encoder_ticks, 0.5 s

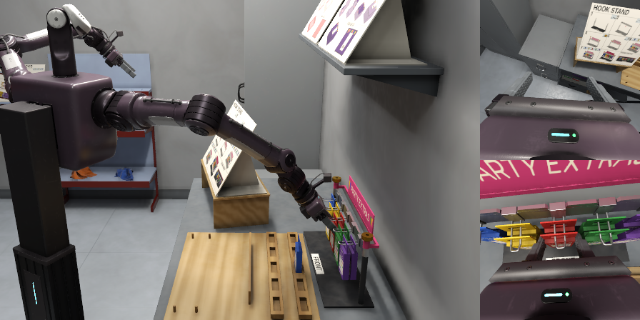R joints 41 101 -81 79 -22 -13 134, 349 -794 144, 34 -56 -76, -86 -51 0, 57. L joints 143 59 -121 97 -54 31 97, 587 220 510, 48 -50 -72, -72 -69 0, 110. Torso joints 850. Base. Camera -929 -1208 827, 81 48 -33, 51 -86 0
2513,3195,1122,2943,1795,1895,3569,57,3678,2714,666,3147,1439,2405,3150,110,850,0,0,2048

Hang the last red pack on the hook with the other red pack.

2513,3194,1123,2942,1794,1896,3569,72,3678,2714,666,3147,1439,2405,3151,110,850,0,0,2048
